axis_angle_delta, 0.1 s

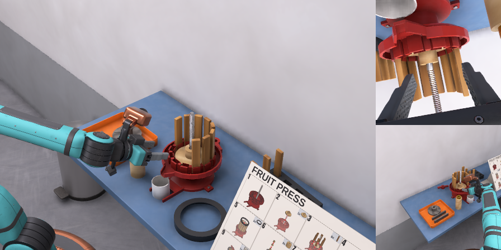R 493 -84 152, 86 25 -44, -28 96 0, 63. Camera 114 -1301 1165, 30 75 -59, 93 -37 0

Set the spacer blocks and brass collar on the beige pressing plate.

position: -5.0 0.0 -0.6; rotation: -0.04 0.12 0.99 13.4
